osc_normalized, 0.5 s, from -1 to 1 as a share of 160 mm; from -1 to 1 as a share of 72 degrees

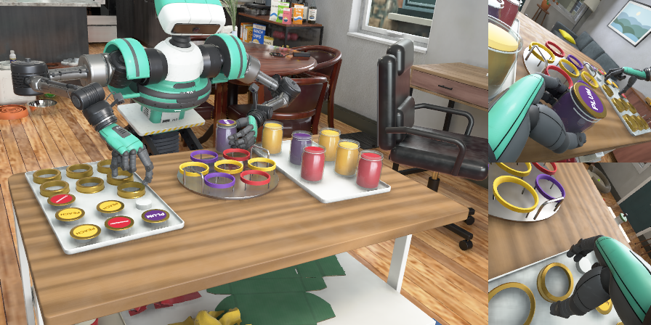R 533 -416 52, 1 0 -100, 87 49 1, 79, tips 15 -1 125, 23 93 126, 6 94 125, -10 41 66, -21 39 60. L 409 -17 54, -16 -96 -24, -99 17 -2, 59, tips 15 -11 124, 21 -84 125, 4 -85 125, -13 -85 122, -28 -81 109. Base. Camera 1612 -965 580, -71 60 -37, 63 77 6

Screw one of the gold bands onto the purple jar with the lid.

[0.000, 0.002, -0.167, -0.001, -0.007, 0.000, -0.64, 0.000, 0.000, 0.000, 0.000, 0.000, 0.000, 0.000, 0.000, 0.000, 0.000, 0.000, 0.000, 0.000, 0.000, 0.000, 0.000, 0.000, 0.000, 0.000, 0.000, 0.000, 0.08, -0.009, 0.000, 0.000, 0.000, 0.000, 0.000, 0.000, 0.000, 0.000, 0.000, 0.000, 0.000, 0.000, 0.000, 0.000, 0.000, 0.000, 0.000]
